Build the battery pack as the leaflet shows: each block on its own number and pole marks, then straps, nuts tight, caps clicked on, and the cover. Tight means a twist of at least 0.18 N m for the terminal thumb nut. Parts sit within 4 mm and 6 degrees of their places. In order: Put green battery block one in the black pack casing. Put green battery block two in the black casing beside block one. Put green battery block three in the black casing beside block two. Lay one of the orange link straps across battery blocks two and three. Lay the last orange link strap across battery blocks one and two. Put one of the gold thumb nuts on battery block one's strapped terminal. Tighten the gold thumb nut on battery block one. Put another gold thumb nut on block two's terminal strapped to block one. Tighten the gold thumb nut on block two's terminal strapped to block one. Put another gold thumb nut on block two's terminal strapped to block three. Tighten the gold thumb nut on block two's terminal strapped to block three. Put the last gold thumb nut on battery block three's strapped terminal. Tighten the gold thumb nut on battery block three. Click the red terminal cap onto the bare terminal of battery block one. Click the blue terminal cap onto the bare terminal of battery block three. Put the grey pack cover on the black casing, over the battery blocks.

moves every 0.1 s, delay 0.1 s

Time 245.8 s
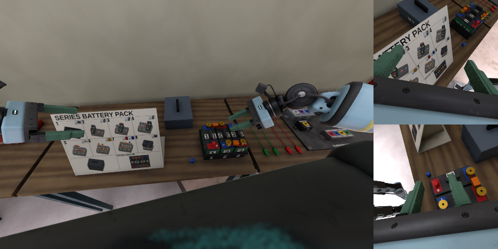C549 R542591335423564507510500600044e637545276 L415572321565557550561500421110e358568225

R522460506501508505500
R520463506501508504500
R512478503500505503500
R504493501
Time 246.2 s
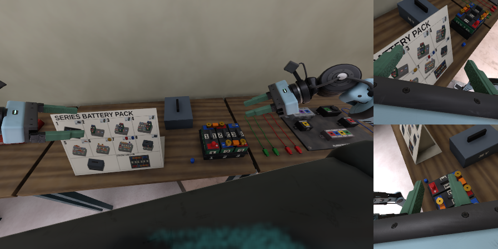C549 R551573338421558518521500598044e641544266 L415572321565557550561500421110e357568225

hold
hold
hold
B500498500
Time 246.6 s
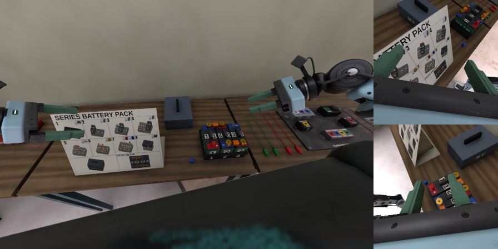C549 R552572338420557518523500597044e641544265 L415572321565558550561500421110e358568225

B500495500
B499492500
B498489500
B498486500
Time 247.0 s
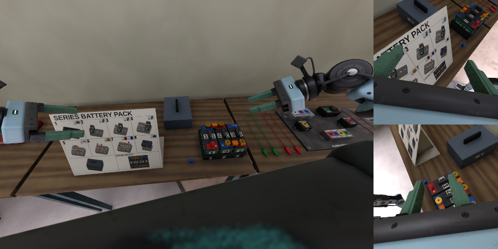C549 R552572338420557518523500597044e642544265 L415572321565557550561500421110e358568225

B498482500
B497479500
B497477500
B497474500
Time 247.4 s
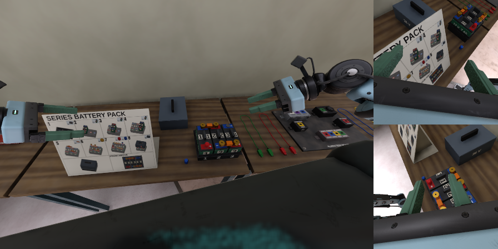C549 R552572338420557518523500597044e643544265 L415572321565557550561500421110e359568225

B496472500
B496470500
B496468500
B496466500
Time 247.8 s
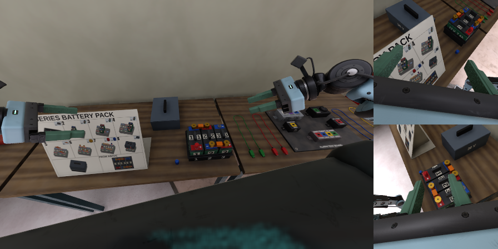C549 R552572338420557518523500597044e641544265 L415572321565557550561500421110e358568225

B495464500
B495463500
B495462501
B495462501
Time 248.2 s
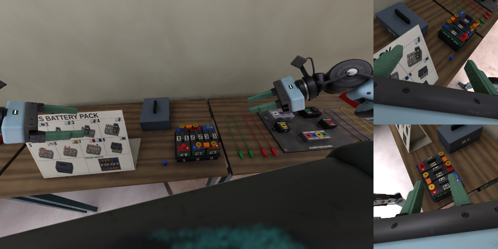C549 R552572338420557518523500597044e641544265 L415572321565557550561500421110e358568225

B495461500
B495461500
B495461500
B495462500
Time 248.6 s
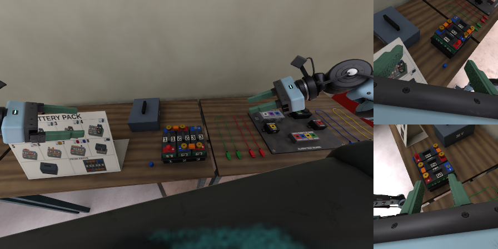C549 R552572338420557518523500597044e643544265 L415572321565557550561500421110e360568225

B495462500
B495464500
B495465500
B495466500
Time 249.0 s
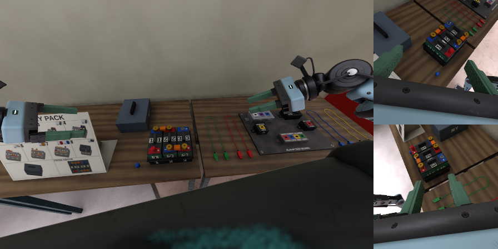C549 R552572338420557518523500597044e641544265 L415572321565558550561500421110e357568225

B496468500
B496470500
B496472500
B497475500
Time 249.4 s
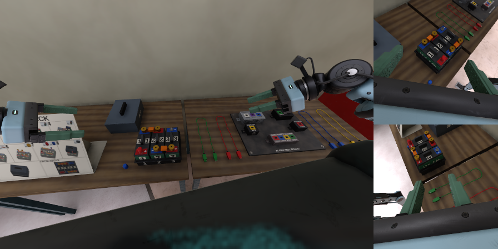C549 R552572338420557518523500597044e641544265 L415572321565558550561500421110e357568225

B497478500
B497480500
B498483500
B499487500
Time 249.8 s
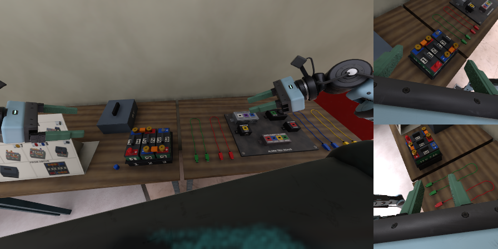C549 R552572338420557518523500597044e641544265 L415572321565558550561500421110e357568225

B499490500
B499493500
B499496500
hold
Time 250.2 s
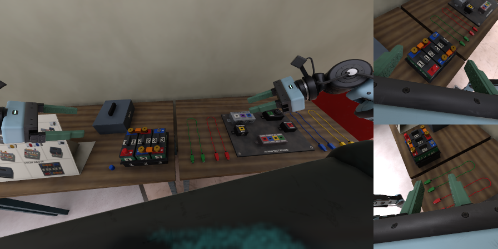C549 R552572338420557518523500597044e641544265 L415572321565558550561500421110e358568225

hold
hold
hold
hold
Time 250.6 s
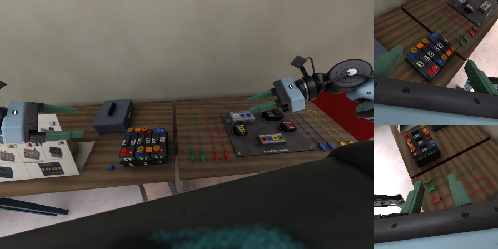C549 R552572338420557518523500597044e641544265 L415572321565558550561500421110e358568225

L493520502500499500490
L486541504500498500475
L484550504500497500500
L485549502500497500482
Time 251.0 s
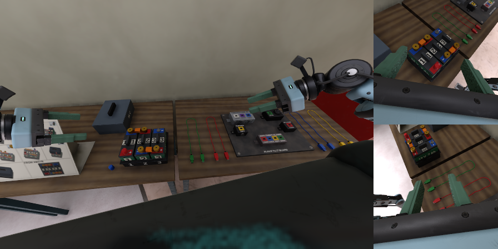C549 R552572338420557518523500597044e641544265 L412581321564558551562500422089e358570222

L487549499500497500500
L489549497500497500487
L491549495500497500500
L492549493500497500500
